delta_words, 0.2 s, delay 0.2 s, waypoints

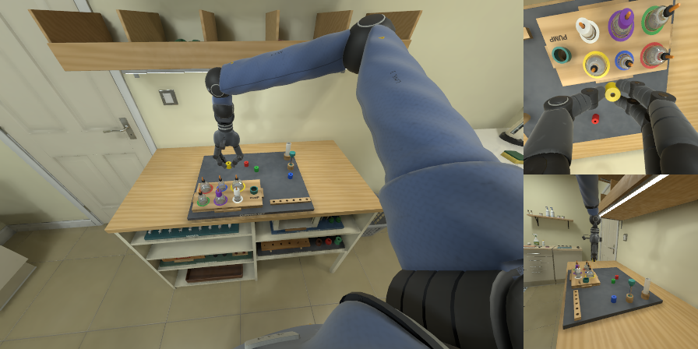R -155 508 656, -5 100 1, -99 -5 13, 13, tips 0 -19 176, 15 17 177, -15 16 178. Base. Head -20 41. Camera 675, 0 66 75, 100 0 0

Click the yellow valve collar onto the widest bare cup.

R right 35 down 25 near 30 tipnear 1 tipright 1 close 13t500526487i500480491m500478490 B500500500
